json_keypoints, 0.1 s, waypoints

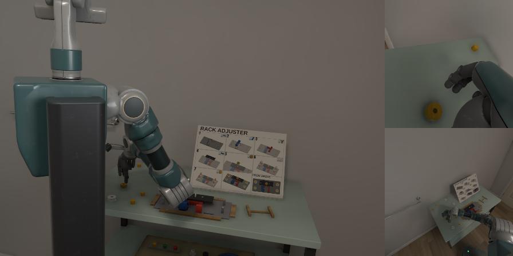R 486 -288 913, 1 -1 -100, 100 -7 1, 67, tips 15 5 125, 23 87 125, 6 88 126, -10 40 66, -22 39 60. Base. Camera -828 109 1478, 85 -47 -23, -47 -88 7
{"arm": {"points": [485.1, -287.1, 1033.4, 442.1, -285.2, 913.2, 529.4, -291.1, 913.7], "thumb": [15.2, 5.2, 124.7], "index": [23.4, 87.2, 125.4], "middle": [5.9, 88.1, 125.9], "ring": [-10.1, 40.1, 65.7], "little": [-21.6, 38.9, 59.5]}, "base": [0.0, 0.0, 0.000]}

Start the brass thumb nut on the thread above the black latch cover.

{"arm": {"points": [485.1, -287.6, 1033.5, 442.5, -285.4, 913.3, 528.8, -291.3, 913.7], "thumb": [15.3, 5.3, 124.7], "index": [23.4, 87.4, 125.4], "middle": [5.9, 88.3, 125.9], "little": [-21.5, 38.9, 59.5]}, "base": [-0.1, -0.1, 0.000]}
